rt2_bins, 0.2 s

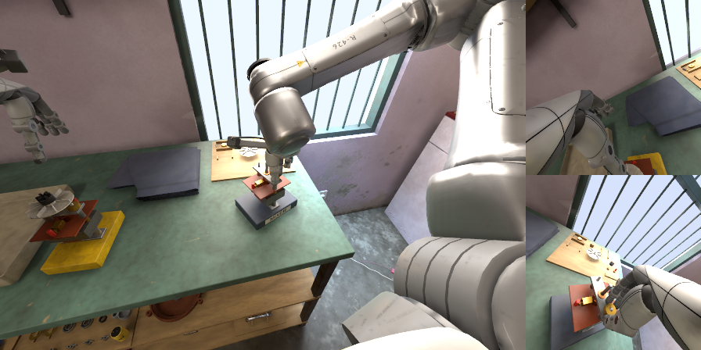R 466 -250 155, 2 -1 -100, 82 -58 3, 18, tips 16 32 134, 26 66 136, 7 67 135, -11 43 71. L 658 190 276, 0 0 -100, -100 0 0, 104, tips 9 10 133, 25 -112 135, 6 -113 135, -11 -113 131. Base. Head -27 41. Camera 130 -39 496, 67 -35 -65, -46 -89 0

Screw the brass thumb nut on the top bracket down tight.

0 128 128 128 128 128 59 217 127 129 127 127 129 127 128 129 127 128 128 128 128 128 128 128 128 128 0 128 128 128 128 128 128 128 128 128 128 128 128 128 128 128 128 128
